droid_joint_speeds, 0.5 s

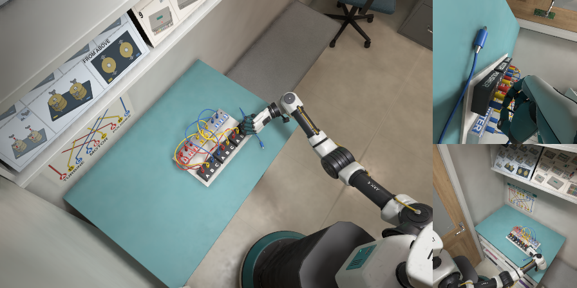R joints 55 16 47 78 -84 -149, 692 -194 70, 79 42 -45, -46 89 2, 0, tips 18 38 106, 20 54 108, 6 44 64, -10 42 57, -22 42 51. Torso joints 339. Base. Camera 371 375 1272, 25 -32 -91, -72 -69 5

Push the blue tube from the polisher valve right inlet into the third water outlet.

[-0.35, 0.18, 0.73, 0.16, -0.07, 0.43, 0.85, -0.002, -0.026, 0.004, -0.004, 0.030, 0.005, 0.000, 0.002, 0.018, 0.000, -0.002, 0.009, 0.002, -0.006, 0.011, 0.001, 0.000, 0.000, 0.000]
